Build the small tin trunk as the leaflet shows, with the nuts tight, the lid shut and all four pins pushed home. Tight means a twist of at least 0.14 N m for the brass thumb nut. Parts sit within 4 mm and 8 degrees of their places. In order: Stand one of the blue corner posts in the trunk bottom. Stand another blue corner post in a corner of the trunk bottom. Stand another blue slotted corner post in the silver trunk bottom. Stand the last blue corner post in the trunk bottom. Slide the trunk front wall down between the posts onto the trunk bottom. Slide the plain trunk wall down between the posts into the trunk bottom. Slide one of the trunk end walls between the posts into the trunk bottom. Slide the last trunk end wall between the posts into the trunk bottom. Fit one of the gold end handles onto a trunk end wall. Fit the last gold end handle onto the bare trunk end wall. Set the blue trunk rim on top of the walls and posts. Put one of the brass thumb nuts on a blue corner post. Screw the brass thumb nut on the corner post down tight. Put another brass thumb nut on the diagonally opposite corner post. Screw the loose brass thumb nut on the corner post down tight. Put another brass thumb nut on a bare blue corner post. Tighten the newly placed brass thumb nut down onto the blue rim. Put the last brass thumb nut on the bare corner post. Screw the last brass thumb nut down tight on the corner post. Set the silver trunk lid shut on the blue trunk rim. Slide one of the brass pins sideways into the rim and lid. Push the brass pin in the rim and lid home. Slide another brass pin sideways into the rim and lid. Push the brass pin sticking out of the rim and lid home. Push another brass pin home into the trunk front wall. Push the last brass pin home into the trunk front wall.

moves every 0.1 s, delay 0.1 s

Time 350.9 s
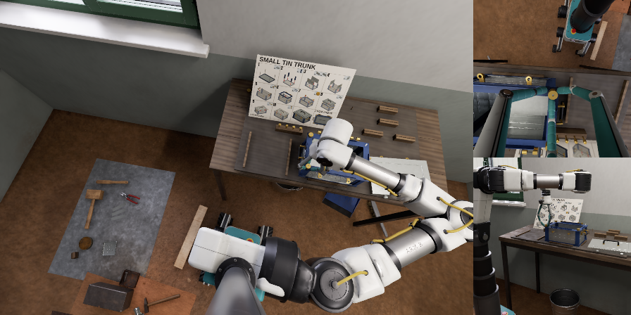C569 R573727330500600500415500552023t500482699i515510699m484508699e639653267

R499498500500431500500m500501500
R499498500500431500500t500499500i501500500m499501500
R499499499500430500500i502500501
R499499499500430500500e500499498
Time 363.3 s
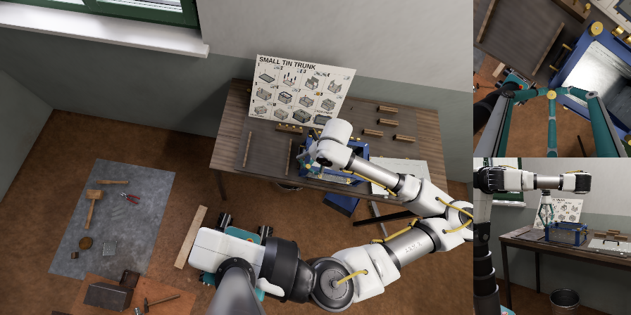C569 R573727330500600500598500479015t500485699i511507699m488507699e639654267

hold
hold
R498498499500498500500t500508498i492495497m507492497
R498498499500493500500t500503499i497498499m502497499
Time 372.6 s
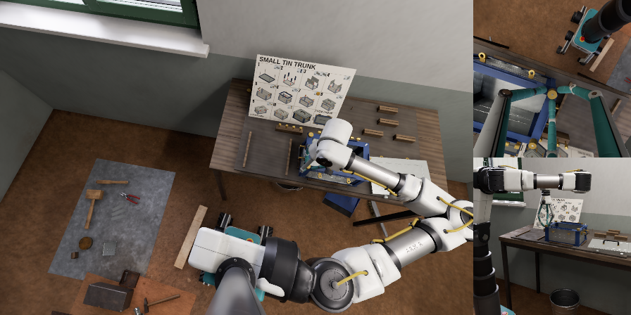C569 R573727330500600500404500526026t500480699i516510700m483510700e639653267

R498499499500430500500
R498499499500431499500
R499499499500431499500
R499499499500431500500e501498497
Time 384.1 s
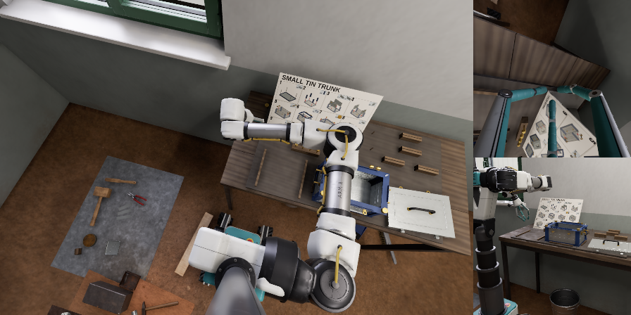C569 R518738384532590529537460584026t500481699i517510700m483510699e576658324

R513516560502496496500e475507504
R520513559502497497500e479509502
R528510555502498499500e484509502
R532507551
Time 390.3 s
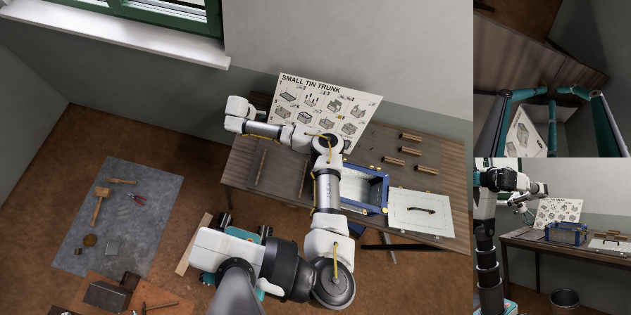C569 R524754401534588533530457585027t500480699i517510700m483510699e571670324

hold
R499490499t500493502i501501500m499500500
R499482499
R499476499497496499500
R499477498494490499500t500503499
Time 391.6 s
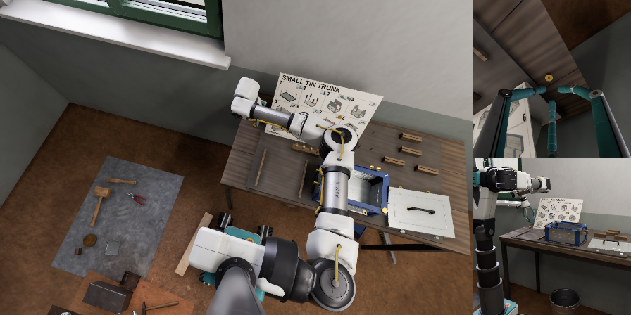C569 R523745399519597518477486596029t500479700i518510700m482511699e576660324

R500501497487466505500
R499503497488467505500
R500505498490471506500
R500507498492475505500
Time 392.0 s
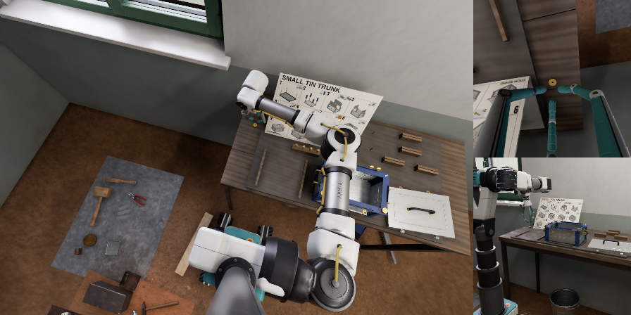C569 R523745397508599507440499580029t500479700i518510700m482511699e578660323

R500509498495482504500
R499510498497487503500
hold
R499503499
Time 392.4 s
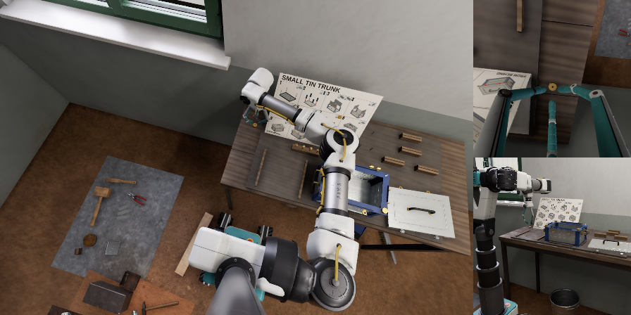C569 R522749396501600501422500563029t500479700i518510700m482511699e577663323

hold
hold
R498510498e496503501
R498520497
R498525496499500500500
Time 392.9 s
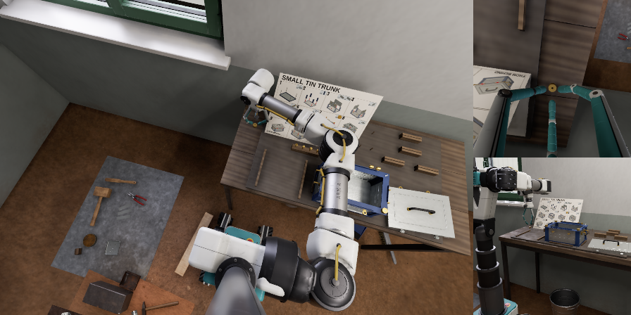C569 R522750396500600500421500561029t500479700i518510700m482511699e577664323

R498521498
R498513499
hold
hold
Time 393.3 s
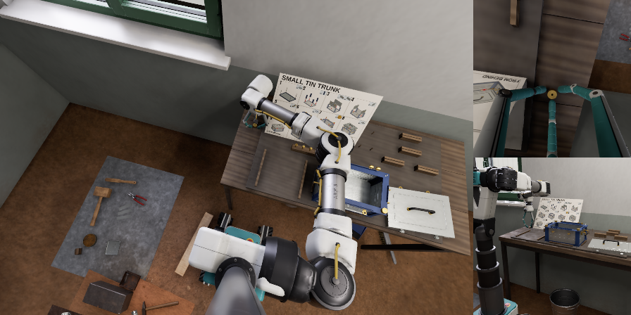C569 R522758396500600499421501561029t500479700i518510700m482511699e575667323

hold
Rt500503500i498498500m502499500
Rt500506500i496497500m504498500
Ri496497500
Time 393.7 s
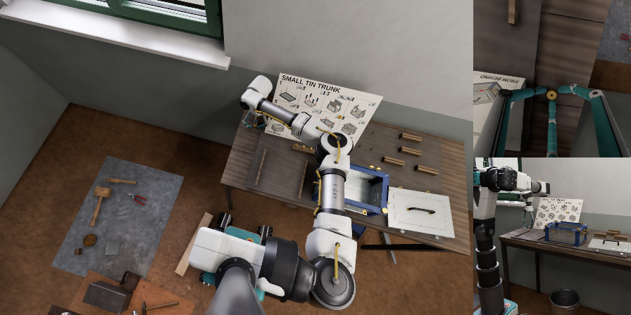C569 R522759396500600499421500561026t500481700i517510700m483510699e575668323

Rt500506500i495498500m504497500
Rt500506500i495498500m504497500
R499499499t500501500i495498500m500499500
Rt500504498i495497498m505497498
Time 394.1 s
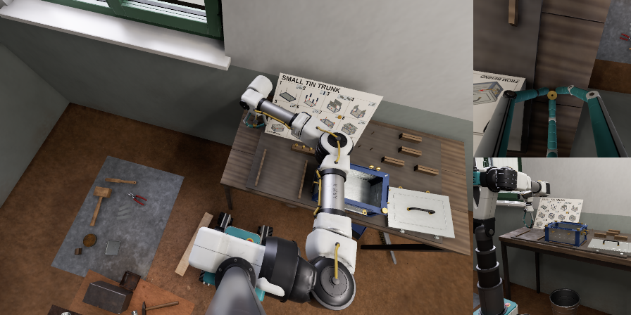C569 R522759396500600500421500561017t500486700i513508700m486509700e575668323

Rt500509496i489493495m512493495
Rt500515494i484489492m519490492
hold
Rm517489493
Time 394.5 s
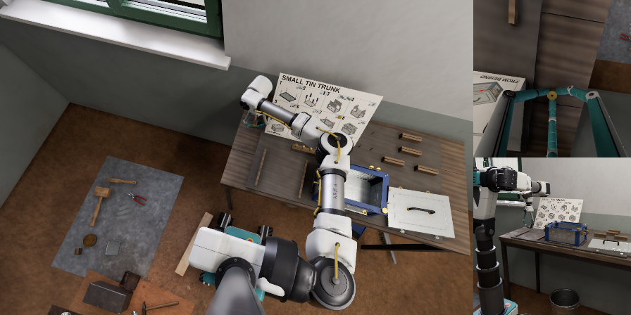C569 R522759396500600499421500561015t500487699i511507699m487509699e575668323

Rt500509498i489492496m511492496
hold
Rt500509497
hold
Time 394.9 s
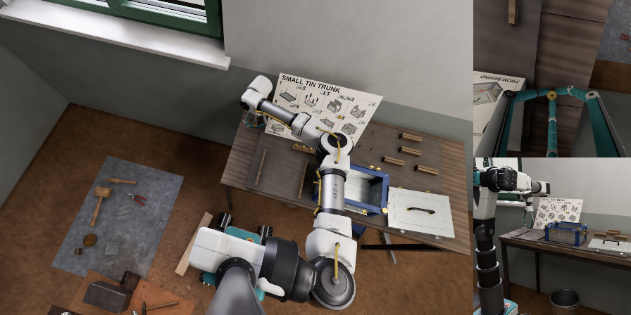C569 R522759396500600499421500561015t500487700i511507699m487508699e575668323

R499499499
R499497499
R499488499
R500477499
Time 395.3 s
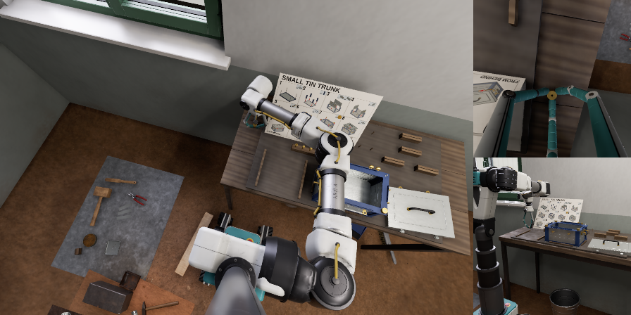C569 R522759396500600499421500561015t500487699i511507699m487508699e575668323

R502464497501499500500
R506455494500498500500e515475499
R515450490500497500500i490491495
R524450485499496500500
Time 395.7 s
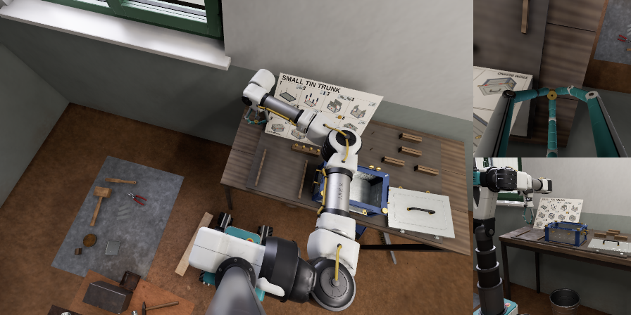C569 R523747395500600500420500560015t500487699i511507699m487508699e579662322

R536456478500494500500
R544462474500492500500
R550471470500490500500e551483474
R552477468499489500500
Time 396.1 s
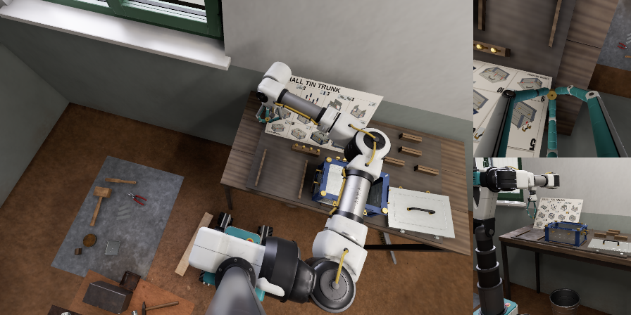C569 R536732388500600501416500554015t500486699i512506699m487508699e593654318

R554483467499487500500
R555487467499485499500
R556489467499484499500
R555489466499484499500e542495460
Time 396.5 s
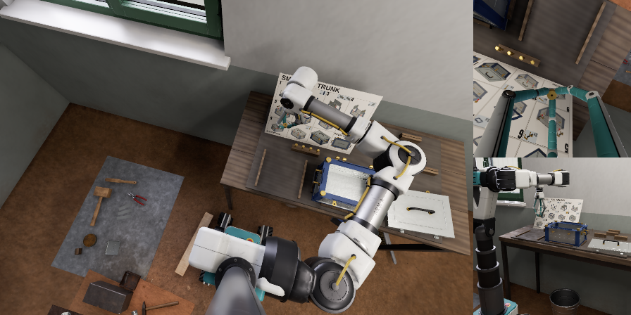C569 R555726377500600501408500539015t500486699i512506699m487508699e611650306

R555490466499483500500m510492496e541495456
R555490466499483500500e538493454
R556489467500482500500
R555489467500482500500
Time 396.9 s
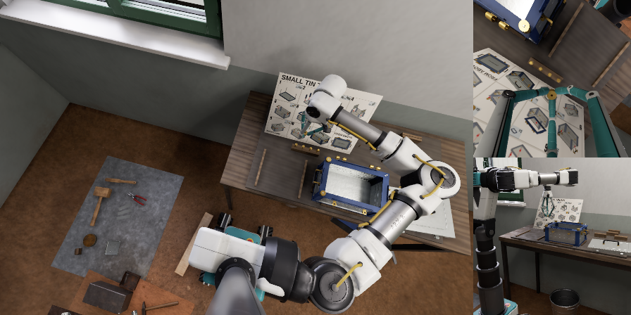C569 R575723365500600500402500520015t500486699i512506699m487508699e625648291

R555490466499481499500
R555490466499482499500
R556490467499482499500
R556490467500482500500
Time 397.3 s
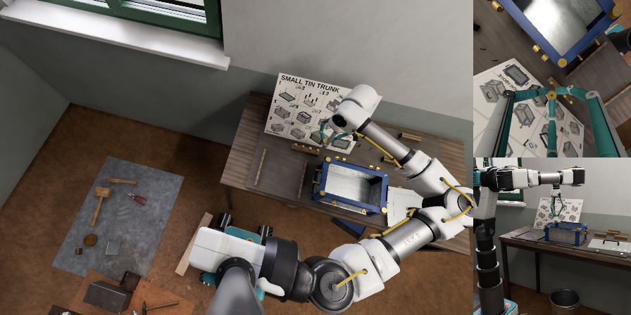C569 R595720354500600500400500497015t500486699i512506699m487508699e636648275

R555490466500482500500e518497450
R555490466500483500500
R555489466500484499500
R556489467500485499500
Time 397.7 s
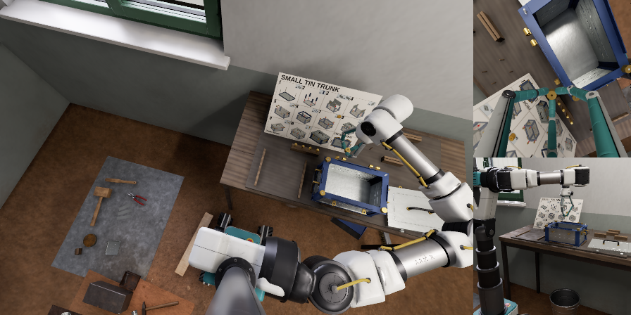C569 R615716343500600500403500476015t500486699i512506699m487508699e642646257

R556489467499486499500
R555490467499487500500
R554490467499488500500
R551491469500490500500
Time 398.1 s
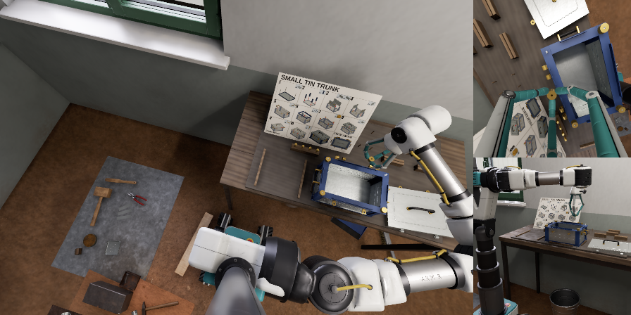C569 R634713332500600500408500460015t500486699i512506699m487508699e645647242

R545494472500492499500
R536500478500494499500
R524506485
R513510492500498499500
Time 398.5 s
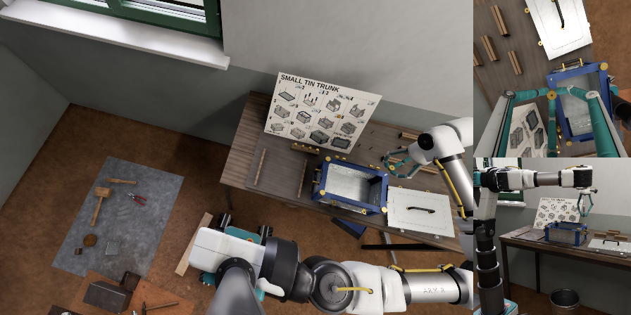C569 R650712323500600500412500452015t500486699i512506699m487508699e645648232

R504508496
hold
hold
hold
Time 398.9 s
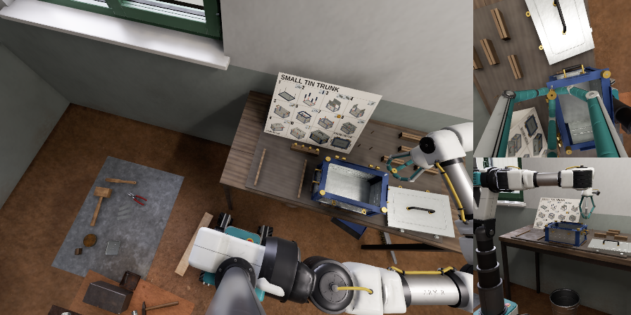C569 R652715322500600500413500451015t500486699i512506699m487508699e645649230

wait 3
R499508500
R499517500
R499522499501500499500e501502498
R499519499e500501497
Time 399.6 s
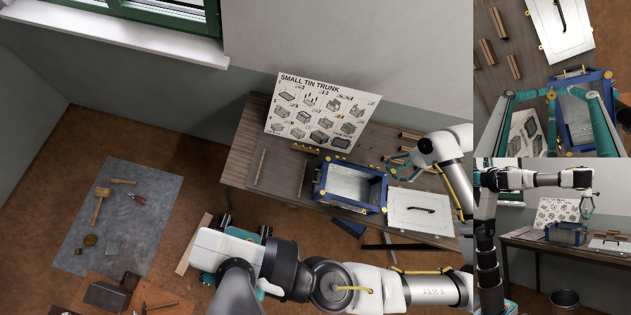C569 R653718322500600500413500451015t500486699i512506699m487508699e645649230

R499511499
hold
hold
hold
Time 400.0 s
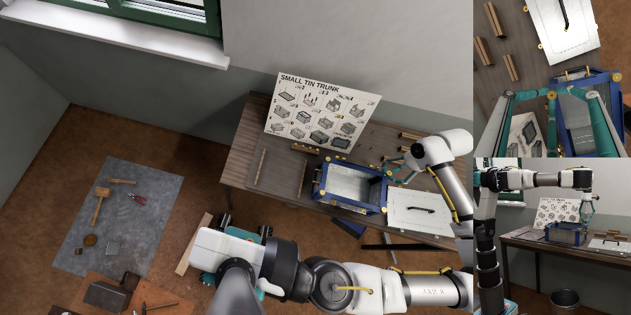C569 R653724322501600501413501451015t500486699i512506699m487508699e645650229

hold
R498499499500494500500
R498500499500482500500
R499501499500472500500
R499500499500467500500
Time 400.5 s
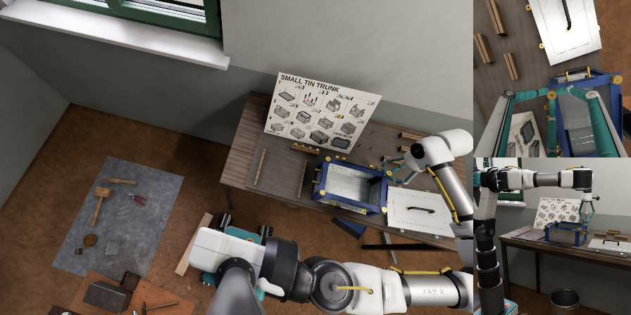C569 R653724322501600501417501445015t500486699i512506699m487508699e645650229

R499500499500466500500
R499500499500465500500
R499500499500465500500t500511497i491491496m510491496
R499499500500465500500
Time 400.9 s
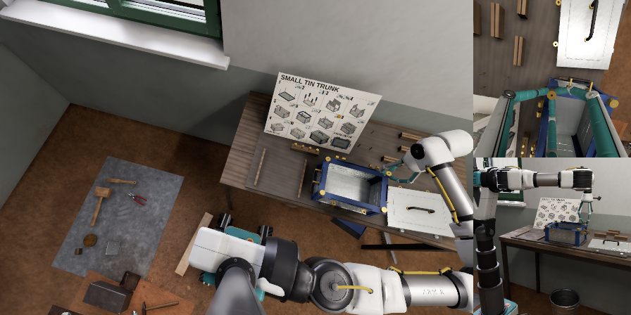C569 R653724322500600501446501416015t500486699i512506699m487508699e645650229

R499499501500465500500
R498499501500465499500
R498501500500471499500
R498502499
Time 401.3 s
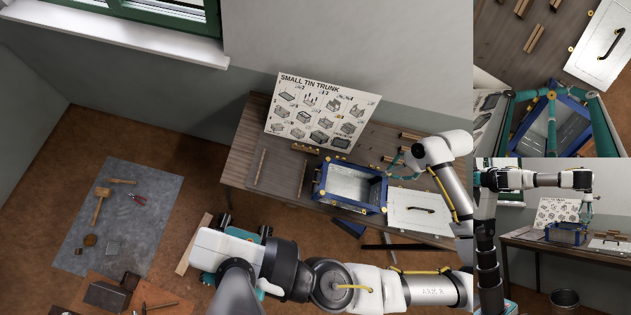C569 R653725322500600501485501401015t500486700i512506699m487507699e645651229

R499504499500493500500
R499504499t500512496i490491495m512492495
R499503499
Ri489491495
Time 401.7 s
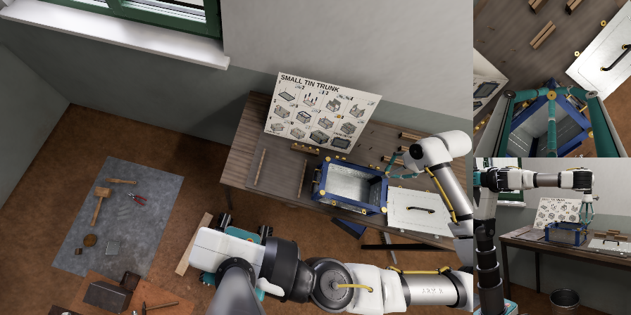C569 R653726322500600501501501400015t500486700i512506699m487507699e645651229

Rm512491496
Rt499513495m513490495
Rt499514495i487489494m514489494
Rt499515495i486489494m515489494
R499499499500513500500m516488493e501497500
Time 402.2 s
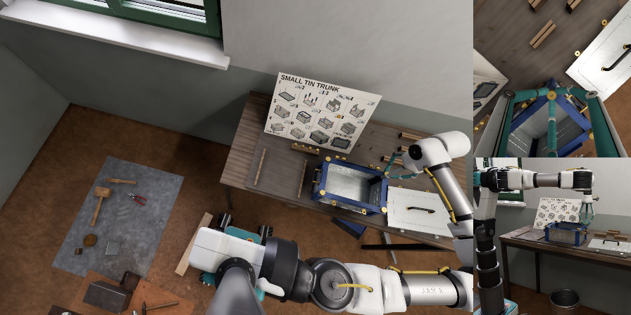C569 R653727322500600501500501400015t500486699i511506699m487507699e645651229

R499499499500535500500
R498498499500555500500
R498499499500566500500
R498499499500569500500
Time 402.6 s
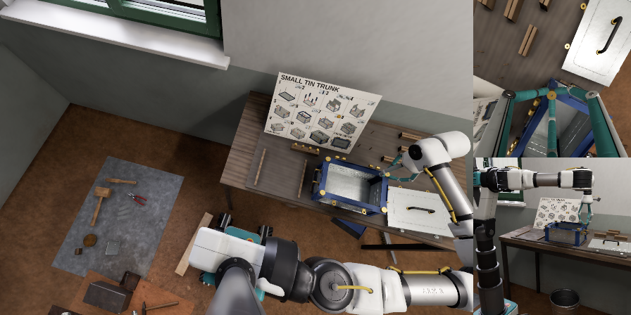C569 R653727322500600501459501409015t500486699i511506699m487507699e645650229

R498499499500570500500
R498499499500570500500
R498499499500570500500e501498501
R498499499500570500500
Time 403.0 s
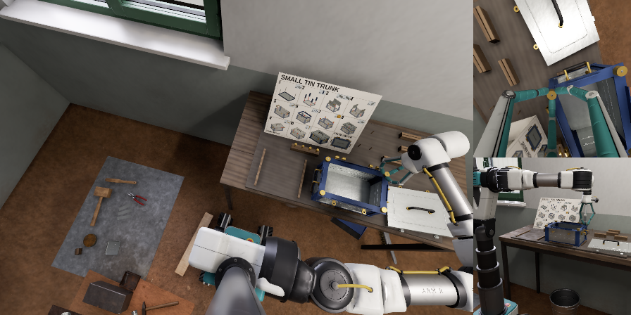C569 R653727322501600501405501470015t500486699i511506699m487507699e645651229

R498498499500570500500
R498499499500570500500
R498499500500570500500
R498499500500570500500
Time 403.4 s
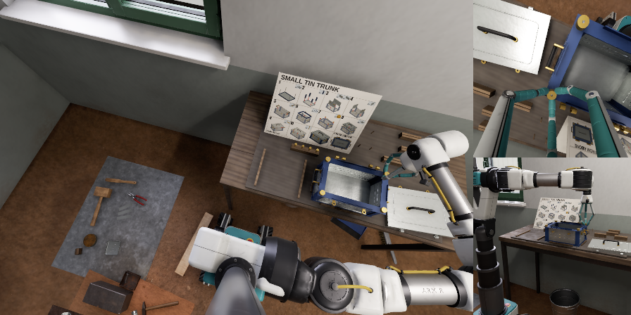C569 R652727322501600500414501551015t500486699i511506699m487507699e645651230

R498499500500570500500e501498503
R498499500500569500500
R499499500500569500500
R499499500500569500500
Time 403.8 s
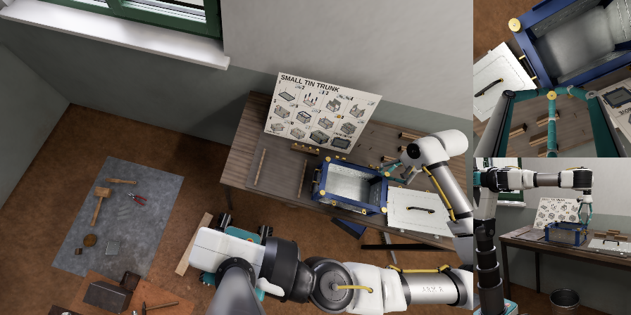C569 R652727322501600499480501598015t500486699i511506699m487507699e645650230

R499499500500570500500
R499499500500570500500
R499499500500570500500
R499499499500570500500e501497499
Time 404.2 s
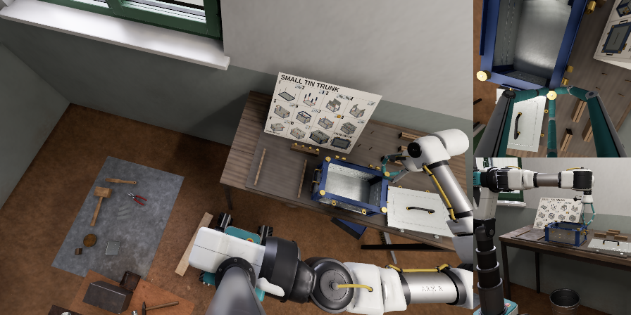C569 R652727322500600499559501580015t500486699i512506699m487507699e645651231

R499499499500570500500
R499499499501570500500
R499499499501570500500
R499499499500570500500
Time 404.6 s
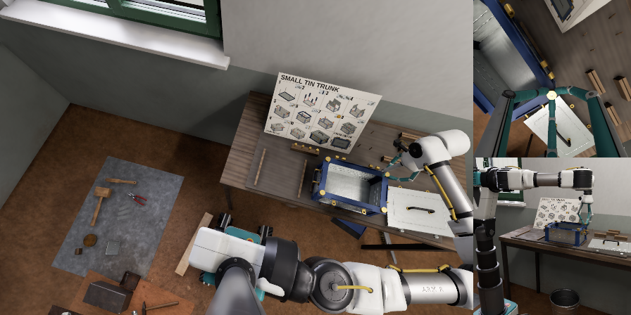C569 R653727322499600500600501509015t500486699i512506699m487507699e645650231

R499499499500570500500
R499499499500570500500
R499499499500569500500
R499499499500557500500
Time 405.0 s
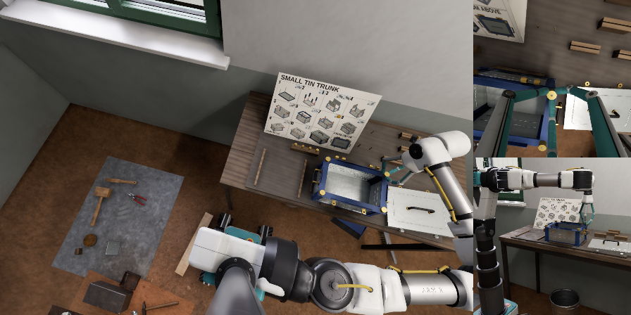C569 R653727322499600501573501432015t500486699i512506699m487507699e645651230

R499499499500535500500
hold
hold
hold
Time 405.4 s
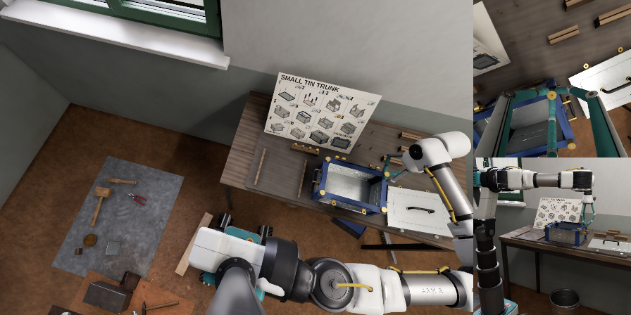C569 R653727322499600501540501408015t500486699i512506699m487507699e645651230

hold
R499499500499498499500t500507498i493495497m508493497
R499499500499493499500t500500501i500500501m500500501e501497504
R498499500499476499500t500499500i501500500m499501500
R498499499500456500500t500499500i502500500m499501500
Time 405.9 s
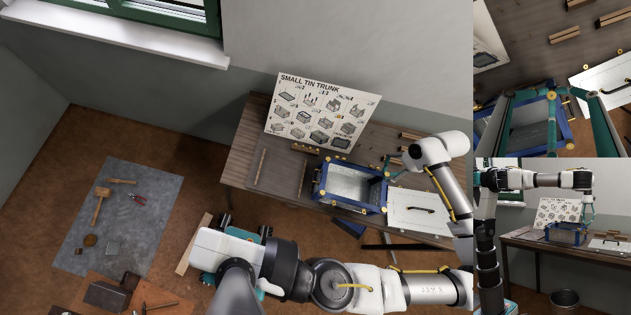C569 R653727322500600500545500411017t500485700i512507700m486508700e645651230

R497499499500440500500t500498499i502500499m499501499
R498499499500433500500t500497500i502501500m498501500
R498498499500431499500m499501500
R498498499500431500500t500498500i502502500
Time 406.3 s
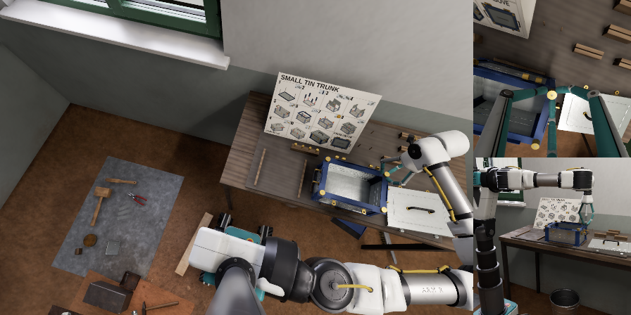C569 R653727322500600500592500460022t500482700i515507699m484509699e645651230

R498498499500431500500m499500500e501498501
R499499499500431500500
R499498500500430500500i501501500m499500500
R499498500500430500500
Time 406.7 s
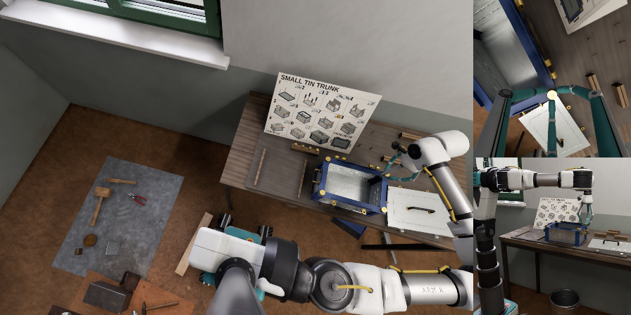C569 R653727322500600500591500541025t500481699i516509699m484509699e645651230

R498498499500430500500
R498499499500431500500
R498499499500431500500e501498501
R499499499500430500500
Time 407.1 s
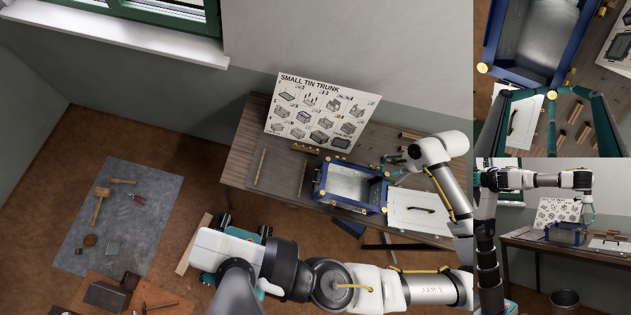C569 R652727322500600500531500595026t500481699i517509699m483509699e645651230

R499498500500430500500
R499498499500430500500
R499499499500431500500
R498499500500431500500
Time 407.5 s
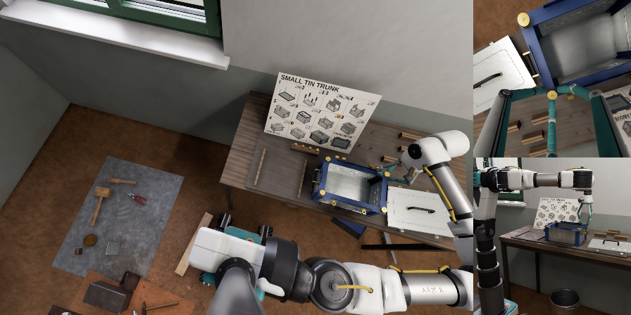C569 R652727322500600500450500586026t500481699i517509699m483509699e645651230

R498499500500430500500
R498498500500430499500e501497500
R499498499500430499500
R499498499500431500500
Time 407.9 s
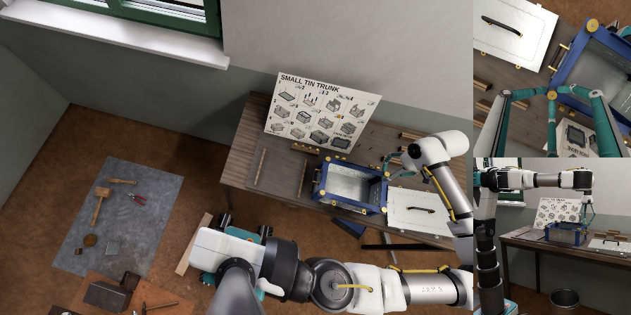C569 R652728322500600500402500521026t500481699i517509699m483509699e645651230

R498499499500431500500
R498499499500430500500
R498498499500430500500
R499498499500430500500
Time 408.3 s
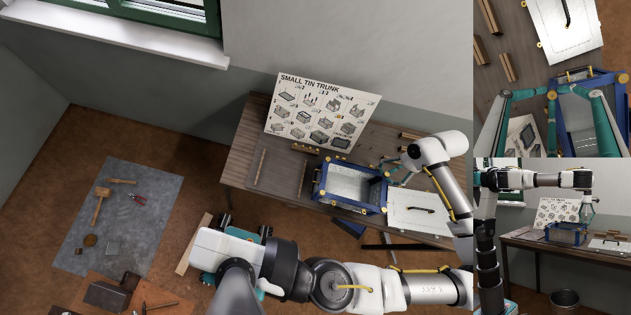C569 R652728322500600500419500441026t500481699i517509699m483509699e645651230

R499498499500431500500
R499499500500434500500e501498501
R498498500500454500500
R498498500500476500500
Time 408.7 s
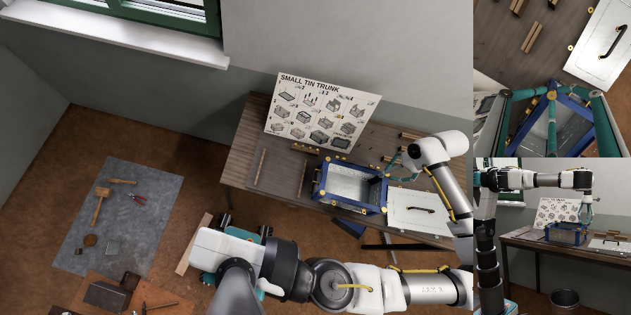C569 R652727322500600500487500401026t500481699i517509699m483509699e645651230

hold
hold
hold
R499499499501502500500t500503500i498499500m502499500
R499499499501507500500t500505500i493497500m504498500
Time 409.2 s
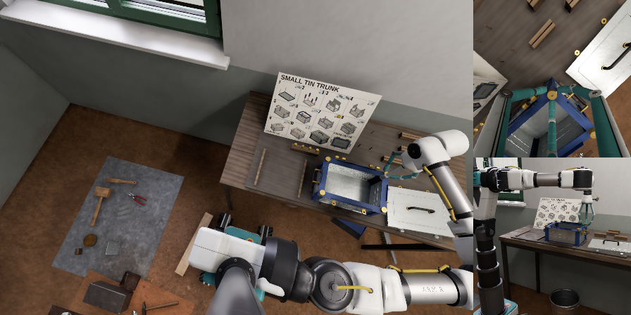C569 R652727322500600500499500400026t500481699i517509699m483509699e645650231

R499499498500524500500t500505500i492496500
R498498499500544500500t500505500i496498500m504498500
R498498499500560500500t500501500i499500500m501499500
R498498499500566500500t500506498i492497497m507495497
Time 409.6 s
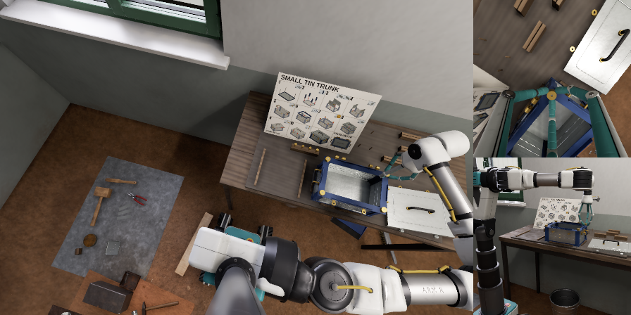C569 R653727322500600500475500403017t500485700i513506700m486508700e645651230

R498499499500569500500t500510496i484494494m513491495
R499499499500569500500i486494494m511491495e501498501
R499498500500570500500i488494495
R499498500500570500500i489493496
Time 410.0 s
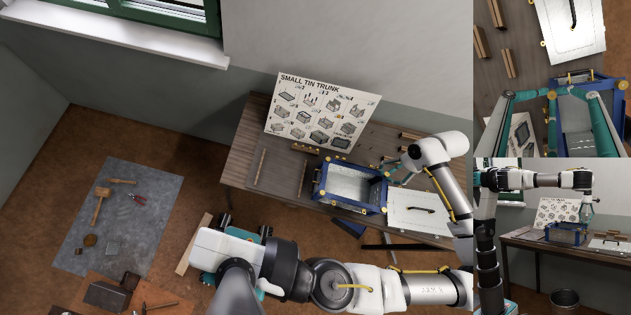C569 R652728322500600500413500451015t500486699i511507699m488508699e645651230

R499498500500570500500
R499498499500569500500
R499498499500569500500
R499498499500570500500
